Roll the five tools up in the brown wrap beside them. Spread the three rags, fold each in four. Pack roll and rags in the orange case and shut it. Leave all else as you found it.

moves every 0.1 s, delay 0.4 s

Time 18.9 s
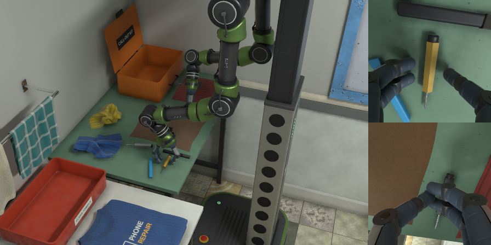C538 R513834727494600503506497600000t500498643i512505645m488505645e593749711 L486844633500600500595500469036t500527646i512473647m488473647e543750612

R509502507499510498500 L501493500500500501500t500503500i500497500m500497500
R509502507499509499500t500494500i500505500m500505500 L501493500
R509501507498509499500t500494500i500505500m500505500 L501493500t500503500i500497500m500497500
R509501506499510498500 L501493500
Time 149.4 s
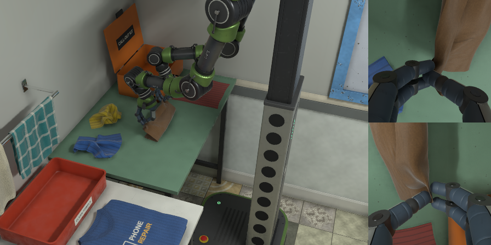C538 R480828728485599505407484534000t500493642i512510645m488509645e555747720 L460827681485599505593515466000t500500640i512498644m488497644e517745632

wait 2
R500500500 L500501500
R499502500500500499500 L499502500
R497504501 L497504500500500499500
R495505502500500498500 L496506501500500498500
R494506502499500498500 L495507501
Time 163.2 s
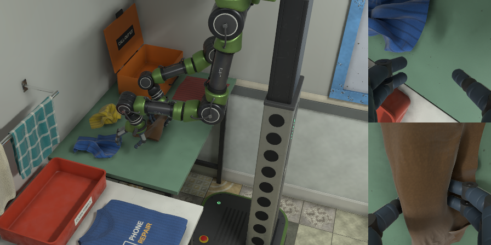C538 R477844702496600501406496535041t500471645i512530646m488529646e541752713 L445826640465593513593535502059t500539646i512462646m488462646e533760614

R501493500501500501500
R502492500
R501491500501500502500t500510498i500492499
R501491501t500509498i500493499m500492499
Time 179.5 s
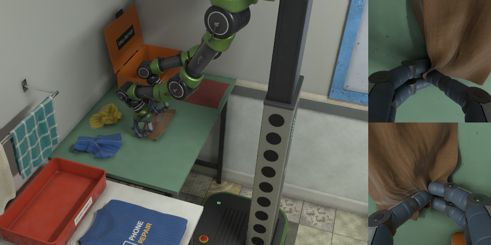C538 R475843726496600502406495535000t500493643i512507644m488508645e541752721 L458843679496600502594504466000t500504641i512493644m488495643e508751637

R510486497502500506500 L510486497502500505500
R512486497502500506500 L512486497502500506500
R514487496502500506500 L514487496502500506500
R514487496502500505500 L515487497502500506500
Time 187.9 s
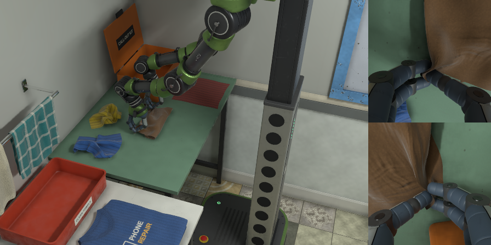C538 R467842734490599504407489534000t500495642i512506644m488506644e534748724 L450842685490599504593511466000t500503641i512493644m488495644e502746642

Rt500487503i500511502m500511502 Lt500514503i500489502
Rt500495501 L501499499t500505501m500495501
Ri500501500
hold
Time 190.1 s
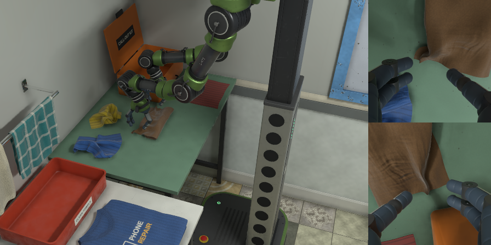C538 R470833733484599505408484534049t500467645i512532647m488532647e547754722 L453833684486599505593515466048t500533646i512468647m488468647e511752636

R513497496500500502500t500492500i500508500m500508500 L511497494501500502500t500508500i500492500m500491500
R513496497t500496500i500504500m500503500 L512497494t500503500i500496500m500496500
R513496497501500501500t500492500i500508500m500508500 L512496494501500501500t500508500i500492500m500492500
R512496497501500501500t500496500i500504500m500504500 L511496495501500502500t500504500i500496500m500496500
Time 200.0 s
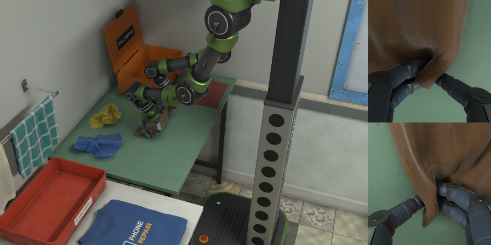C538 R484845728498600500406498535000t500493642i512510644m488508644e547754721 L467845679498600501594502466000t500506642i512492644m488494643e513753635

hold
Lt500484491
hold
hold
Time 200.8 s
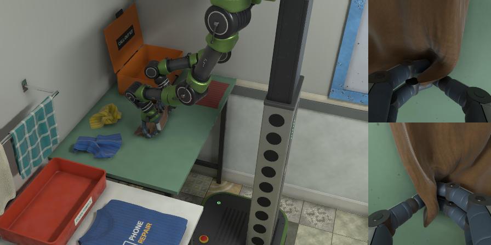C538 R484845728498600500406498535000t500493642i512509645m488508645e547754721 L467845679498600501594502466000t500504641i512492644m488499642e513753635

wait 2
R501499500 L501499499
R501497500501500501500 L501497499500500501500
R501494500 L501494499500500502500
R501492499501500502500 L501492500
R501491499501500503500 L501491500501500503500
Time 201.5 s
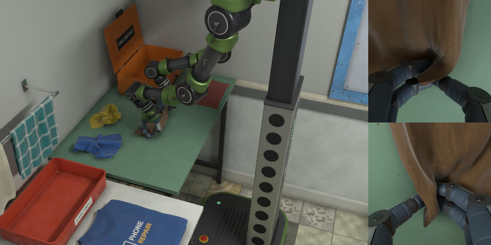C538 R484845728498600500406498535000t500493642i512509645m488508645e547754721 L467845679498600501594502466000t500504641i512492645m488499642e513753635

R501491499501500503500 L500491500m500509495
R500491500501500503500 L500491500501500503500
R500491500501500503500 L500491500501500503500
R500490500501500503500 L500491500501500503500
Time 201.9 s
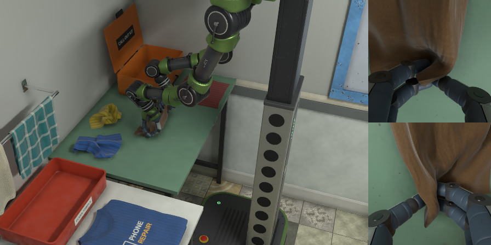C538 R484843728496600502406496535000t500493642i512509645m488508645e550755721 L467843679496600501594504466000t500504641i512492645m488499642e515754634

R501490500 L501490500501501503500
R501491500501500502500 L501491500501501503500
R501491500501500503500 L501491500
R501492499 L500492500501500502500
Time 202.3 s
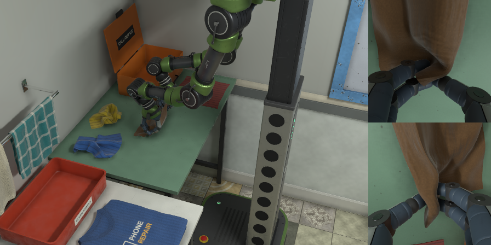C538 R484840728493600503407492535000t500493642i512509645m488508645e553756720 L467840679493600503594508466000t500504641i512492645m488499642e517755632

R501494499501500502500 L500494500
hold
L501498499
R500499500
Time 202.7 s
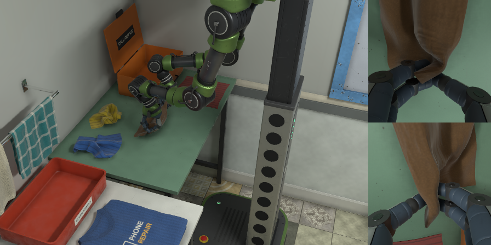C538 R484837728490599504407489535000t500493642i512509645m488508645e555757720 L467837679490599504593511465000t500504641i512492645m488499642e520756630

hold
hold
hold
R501498500500500501500 L500498500500500501500
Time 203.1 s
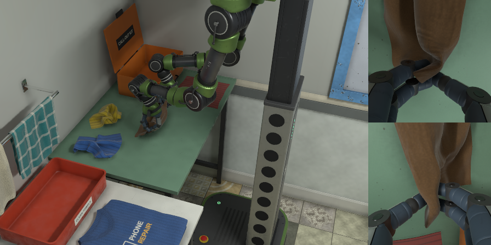C538 R484836728489599505407488535000t500493642i512509645m488508645e557757719 L467836679489599504593512465000t500504641i512492645m488499642e521756630

R501496501500500502500 L500496499501500502500
R501494502501500503500 L499494499501500503500
R500492503501500504500 L499493498501500504500
R500491503502500504500 L498491498501500504500
R500491503502500504500 L498491498502500504500
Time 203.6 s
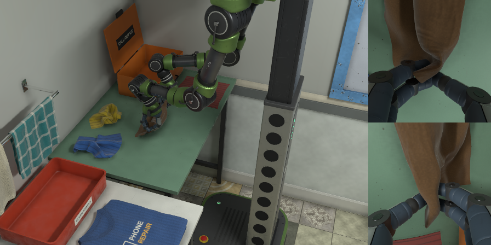C538 R484836728488599505407487535000t500493642i512509645m488508645e557757719 L466836679489599504593512466000t500504641i512492645m488499642e521756630

R500491502502500504500 L498491498502500504500
R500491502501500504500 L498491498502500505500
R499491502501500504500 L498491499501500505500
R499491502502500504500 L498491499501500504500
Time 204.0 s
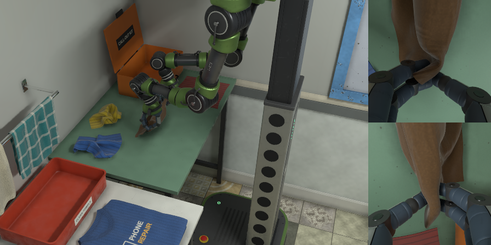C538 R483833729484598506408483534000t500493642i512509645m488508645e560758719 L466833679484599506592517466000t500504641i512492645m488499642e523757628

R499491502502500504500 L498491500501500504500
R499491501502500505500 L498491500501500504500
R499491501501500505500 L498491500502500505500
R499491501501500504500 L499491499502500504500
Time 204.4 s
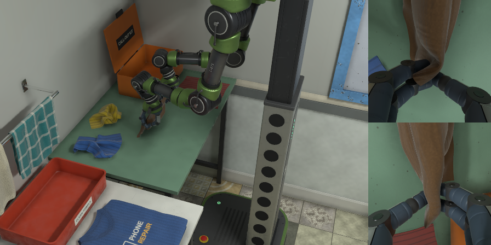C538 R483830730479598507409478534000t500493642i512509645m488508645e563759719 L464830679479597508591523466000t500504641i512492645m488499642e526758626

R499492501501500503500 L499492499501500504500
R499494500501500503500 L499494499501500503500
R500496500
hold
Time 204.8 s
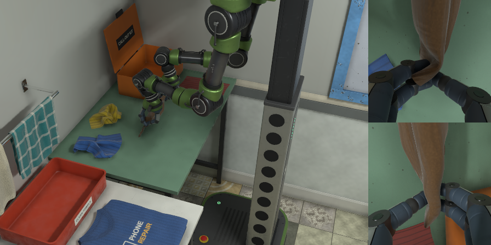C538 R482827730474596509410472533000t500493642i512509645m488508645e565759718 L463827679474596510590528467000t500504641i512492645m488499642e527758624

hold
hold
hold
hold
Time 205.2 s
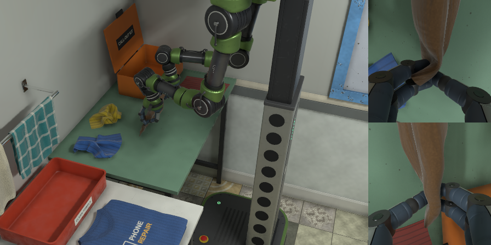C538 R481825730471595510411469533000t500493642i512509645m488508645e567759718 L463825679471595511589531467000t500504641i512492645m488499642e529759623

hold
hold
R500502500 L500501500
R499504500 L498503500
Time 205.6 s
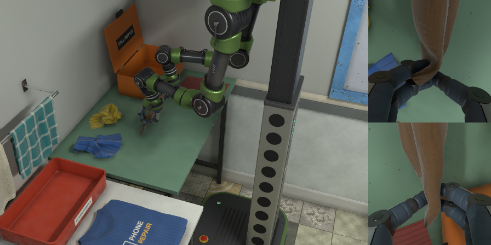C538 R481825730471595510411469533000t500493642i512509645m488508645e567759718 L463825679471595511589531467000t500504641i512492645m488499642e529759623

R498507501500500499500 L497506501
R497508501 L496508501499500499500
R496509502 L495510501
R495510502 L494510501
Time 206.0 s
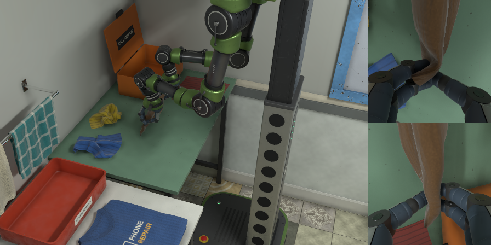C538 R481826730471595510411469533000t500493642i512509645m488508645e567759718 L463826679471595511589531467000t500504641i512492645m488499642e529759623

R495509502500500499500 L494509501
R494508502 L494508501500500499500
R493507502 L492507502
R492506503 L491506502
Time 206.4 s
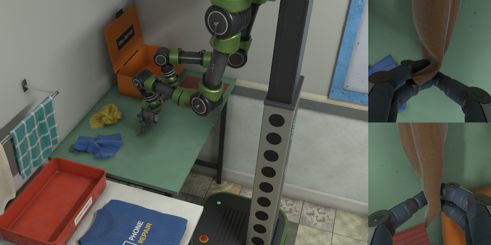C538 R480829731472595510411470533000t500493642i512509645m488508645e565759718 L461829680472595510590530467000t500504641i512492645m488499642e527758625

R492506503500500499500 L491506503
R491505504 L491505503
R490504504 L491505503
R491504504 L490504503500500499500
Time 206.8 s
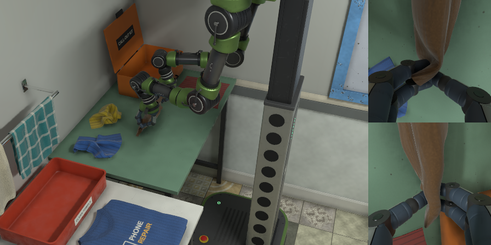C538 R477832732473596510410471533000t500493642i512509645m488508645e561758719 L458832681473596510590529467000t500504641i512492645m488499642e523757627

R491504504 L490504503
R491505503499500499500 L490504502
R490504504 L490504503
R490503504 L490504503499500500500
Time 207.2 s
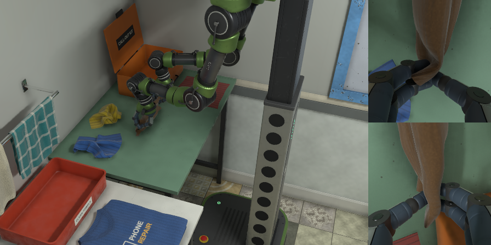C538 R473834733473596510410471533000t500493642i512509645m488508645e556757720 L455834682473596510590529467000t500504641i512492645m488499642e520756630

R491503504 L490503503
R491503503 L491503503
R490503503 L490503503500500499500
R490502503500500499500 L490503503
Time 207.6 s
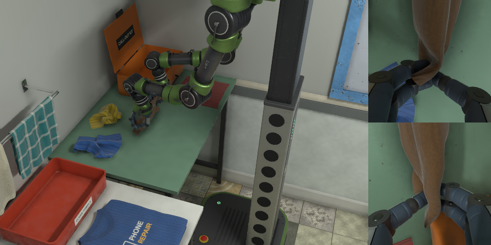C538 R470836734474596509410473534000t500493642i512509645m488508645e552756721 L451836683474596510590528467000t500504641i512492645m488499642e517755632

R491503504 L490503503
R490503504 L491503503
R491504503 L491504503
R492505503500500499500 L492505502499500499500
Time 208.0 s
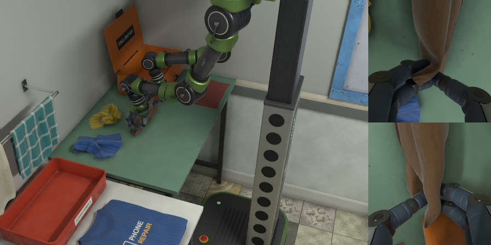C538 R466837736474596509410473534000t500493642i512509645m488508645e547754722 L448837685475596509590527467000t500504641i512492645m488499642e512753635

R494507502 L493507502
R495507502 L494508501
R497507502499500499500 L496507501500500499500
R498505501 L498505500
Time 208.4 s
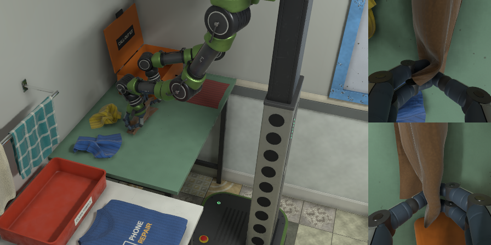C538 R463839737476597509410474534000t500493642i512509645m488508645e541752723 L444839686475596509591526467000t500504641i512492645m488499642e508750638

R499503500 L499502500
hold
hold
R501499500
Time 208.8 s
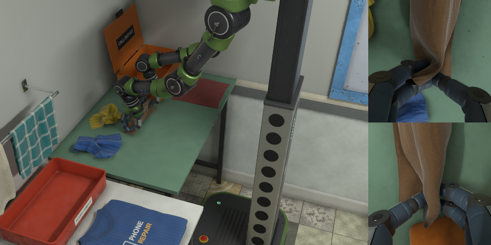C538 R461842738477597508409476534000t500493642i512509645m488508645e536749724 L442842687477597509591525467000t500504641i512492645m488499642e502746642

hold
Lt500486492i500515493m500508496
Lt500489495i500513495m500505498
Ri500485493 Lt500490495i500511495m500504498
R501499500500500499500t500512495i500489496m500489496 L501499499499501499500t500495498i500508497m500501500
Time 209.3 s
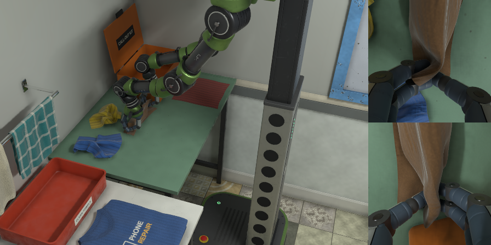C538 R460842738477597508409476534000t500493642i512509645m488508645e535748725 L441842687477597509591525467000t500504641i512492645m488499642e501746642

Rt500499501i500500499m500501500 Lt500504502i500499500m500493503
Rt500491503i500507502m500508502 Lt500512503i500492501m500487503
R502499500500500499500t500489503i500508502m500509502 L501499499500500499500t500512504i500493501m500489503
R502498499t500487503i500511502m500511502 Lt500514503i500489501m500488502
Rt500494501i500505500m500505500 L502498499t500506501i500495501m500494501
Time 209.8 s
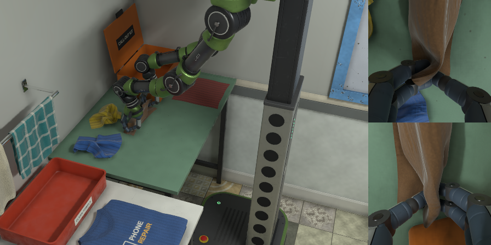C538 R460842738478597508409476534000t500492642i512509645m488508645e535748725 L442842687478597508591524466000t500505642i512492645m488497643e501746642

R501498499500500499500t500493500i500507500m500507500 L502498500500500499500t500507500i500492500m500492500
Rt500497500i500503500m500503500 Lt500503500i500497500m500496500
R501498499499500499500t500494500i500507500m500507500 L501498500t500507500i500493500m500492500
Rt500497500i500504500m500504500 L501499499499500499500t500503500i500497500m500496500
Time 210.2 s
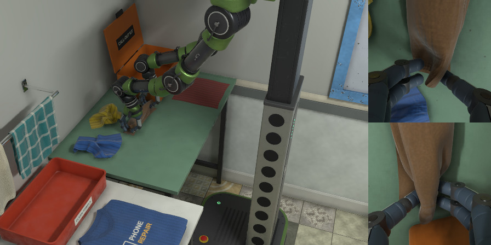C538 R460842738479597508409477534021t500480646i512518647m488518647e534748725 L441842687479597508591523466018t500519646i512483646m488484647e500745643

R501498500t500493500i500507500m500508500 L501498499t500507500i500492500m500492500
R501498500500500499500t500497500i500503500m500503500 Lt500503500i500497500m500497500
Rt500493500i500507500m500508500 L502498500500500499500t500508500i500492500m500493500
R501498499500500499500t500497500i500503500m500503500 Lt500503500i500497500m500497500
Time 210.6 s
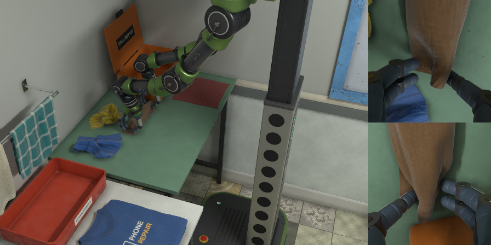C538 R461842738480598507409478534032t500475646i512524647m488524647e533747725 L442842687480598508592522466031t500525646i512477647m488476647e500745643

Rt500492500i500508500m500508500 L501498499500500499500t500508500i500492500m500492500
Rt500497500i500503500m500503500 L501498499t500503500i500497500m500497500
R502497500t500493500i500507500m500507500 L501497499t500507500i500492500m500492500
R502494500t500497500i500504500m500503500 L501495499t500503500i500496500m500497500
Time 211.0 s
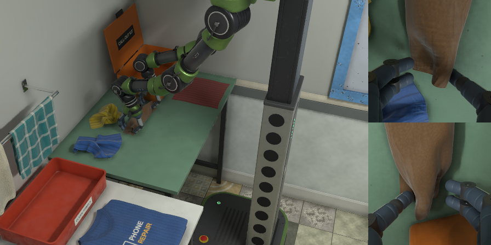C538 R461842738481598507408480534046t500468646i512531647m488531647e532747725 L442842687481598507592520466045t500532646i512469647m488470647e499744644

R502491499t500495500i500505500m500505500 L502492498t500505500i500495500m500495500
R502488499i500504500m500504500 L502489498i500497500m500496500
R502486499t500497500 L502487497500500501500t500503500i500497500
R503485499500500501500t500497500i500503500m500503500 L502486497t500503500i500497500m500497500
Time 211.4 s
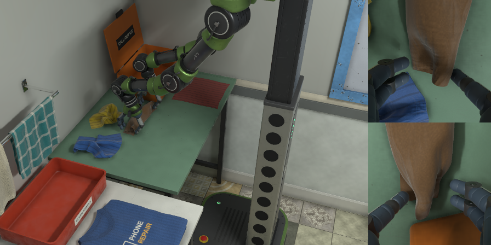C538 R461841738481598507408480534057t500462646i512536647m488536647e532747725 L442841687482598507592520466056t500537646i512464647m488464647e499744644

R503486499 L502486498
R503486499501500502500t500498500i500502500m500502500 L502486498501500501500t500502500i500498500m500498500
R503486499 L502486497i500498500
R506486498501500502500 L502486495501500502500i500499500
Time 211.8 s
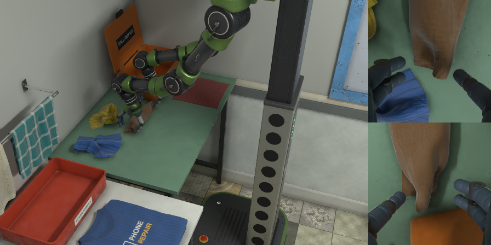C538 R461837738481598507408480534065t500458646i512541647m488541647e536749724 L442837686481598507592521466065t500542646i512460647m488460647e502747641

R514485495501500503500 L505486489501500503500
R523485492502500505500i500499500m500499500 L507485483501500504500m500501500
R531484489502500507500t500504500i500497500m500497500 L511484474501500505500t500496500i500503500m500503500
R536484488503500508500t500503500m500498500 L513483469502500506500t500498500i500502500m500502500
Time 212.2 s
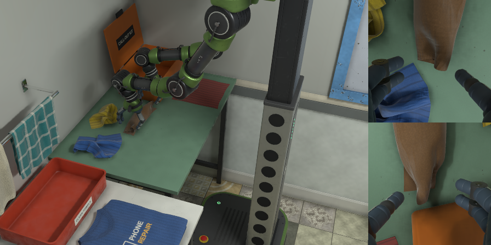C538 R462832737479597508409478534068t500457646i512542647m488542647e539751724 L442833686480598508592522466068t500543646i512458647m488458647e504748639

R538484487503500508500t500507499i500495499m500495499 L515483465502500507500t500494499i500505499m500505499
R538484487503500508500t500501500i500498500m500498500 L514483464503500507500t500499500i500502500m500502500
R538485488503500508500 L514484464502499507500t500495500i500504500m500504500
R537486488503500507500t500499500 L513485466502500507500t500501500i500501500m500500501
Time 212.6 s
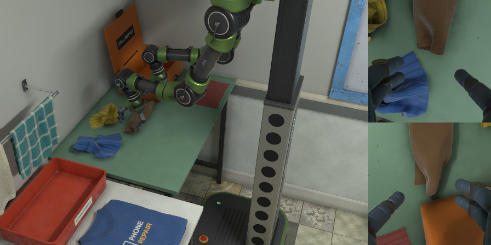C538 R469827735473596510410471534065t500458646i512541647m488541647e551756721 L445828679475596509590527466065t500542646i512459647m488459647e512753633

R531488490502500506500 L512487471502500506500t500501500
R524490492501500505500 L509489478501500505500i500499500m500499500
R514494495 L505493487
R507497498 L502497494
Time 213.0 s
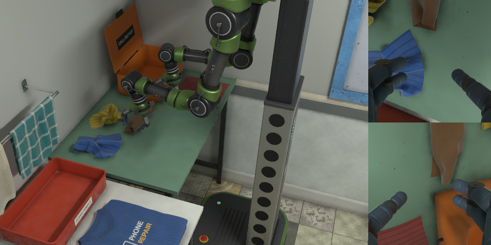C538 R483822730464592514414461532061t500461646i512538647m488538647e571760717 L449822667467594512588535468058t500538646i512463647m488463647e525758623

hold
hold
hold
R499500495500502500500t500501500i500499500m500499500 L500500498502497500500
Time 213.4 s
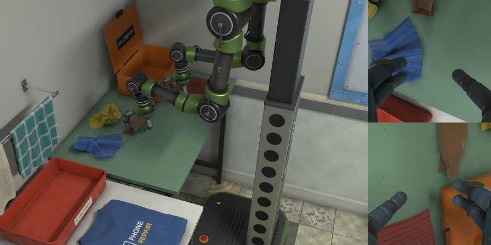C538 R490818728459590515416456532061t500461645i512538647m488539647e584760716 L452818659462591514586540468060t500539646i512462646m488462647e534760617

R496500490499505499500 L499500496504493499500
R492501484497508499500t500504500i500497500m500497500 L496501493506487499500
R488501480495511498500t500501500i500499500m500499500 L493502492507483498500
R487502477494513498500m500499500 L492502491508481497500
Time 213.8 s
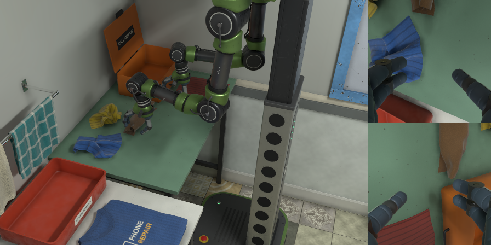C538 R490818727459590515416456532060t500461645i512538647m488538647e584760716 L451818659462591514586540469060t500539646i512462646m488462647e534760617

R486502477494514498500i500499500 L492502491509480497500t500499500i500501500m500501500
R487502476495513498500 L492502491509480497500
R487502476495513498500t500501500 L492502490509480498500
R487502476494513498500m500499500 L492501490508481498500
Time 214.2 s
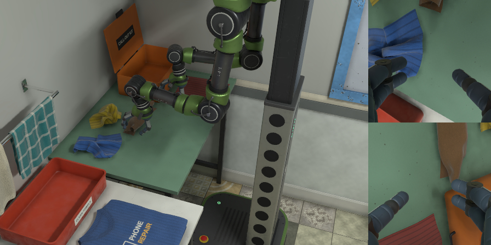C538 R487819722462591516419459542057t500463645i512537647m488537647e581760716 L450819657462591514590540485060t500539646i512462646m488462647e534760616

R487502477494514498500 L493502490508480497500
R487501477494513498500t500504499i500496499m500496499 L493502491509480497500
R486501477494513498500t500501500i500499500m500499500 L492502491509480497500
R487502476494513498500t500504500i500497500m500497500 L492502491509480498500
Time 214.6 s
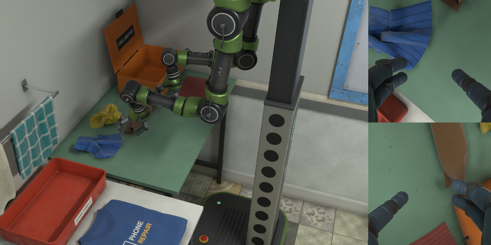C538 R482820714467593516426464557057t500463645i512536647m488537647e575760716 L446820654461591515592537512059t500539646i512463647m488463647e533760615

R487502476494513499500t500501500i500499500m500499500 L492502491508480498500t500499500m500501500
R487502477495513498500t500499500i500499500 L493502491508480498500
R487501477494513498500t500499500 L493501491509481497500
R487501477494514498500 L493502491509481497500
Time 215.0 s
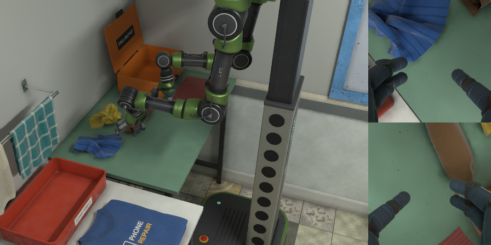C538 R477821706472595514436471571052t500465645i512534646m488535647e568759715 L443821651462591515587531538059t500539646i512463647m488463647e533760615

R487502477494514499500m500499500 L492502491509481497500t500499500i500501500m500501500
R487502477495513498500 L492502491508480498500
R487502477495513498500 L492501491508480498500
R487501477494513498500t500504500i500497500m500497500 L493502491509480498500
